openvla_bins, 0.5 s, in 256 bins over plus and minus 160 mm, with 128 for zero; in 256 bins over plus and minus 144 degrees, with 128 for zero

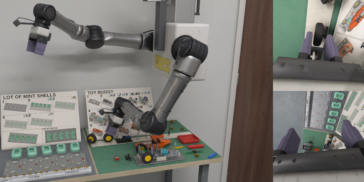R -449 -179 1296, -26 96 6, -61 -21 77, 94. L -150 231 1665, -42 90 11, -30 -25 92, 28. Base. Camera 1496, 2 -97 -25

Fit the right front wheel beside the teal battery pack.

128 128 128 128 128 128 255 127 135 130 128 128 128 21 128 128 128
